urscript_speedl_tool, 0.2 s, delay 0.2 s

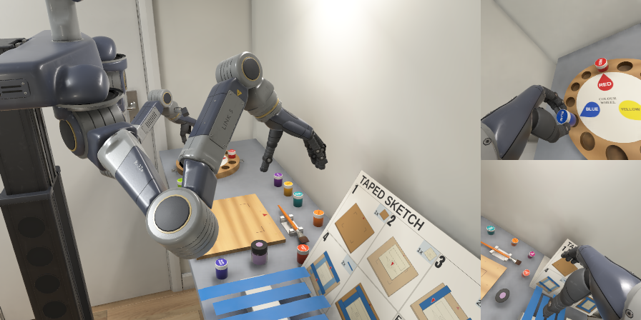R 100 369 788, 0 100 0, 97 0 23, 96, tips 15 -12 123, 21 106 124, 4 106 125, -13 107 122, -28 104 102. L -213 601 1500, 0 100 1, -67 0 -74, 23, tips 15 -27 124, 24 -65 126, 6 -64 125, -10 -43 56, -22 -42 51. Base. Camera 673, -1 41 91, 100 2 0

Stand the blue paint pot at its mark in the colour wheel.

speedl(in_tool([0.000, 0.000, 0.000, 0.00, 0.00, 0.00]), a=5) # right
rq_move(0) # right
set_thumb([0.000, 0.000, 0.000]) # right
set_index([0.000, 0.000, 0.000]) # right
set_middle([0.000, 0.000, 0.000]) # right
set_ring([0.000, 0.000, 0.000]) # right
set_little([0.000, 0.000, 0.000]) # right
speedl(in_tool([0.001, 0.003, 0.017, 0.00, 0.00, 0.00]), a=5) # left
rq_move(234) # left
set_thumb([0.000, 0.000, 0.000]) # left
set_index([0.000, 0.000, 0.000]) # left
set_middle([0.000, 0.000, 0.000]) # left
set_ring([0.000, 0.000, 0.000]) # left
set_little([0.000, 0.000, 0.000]) # left
set_base([0.000, 0.000, 0.00])
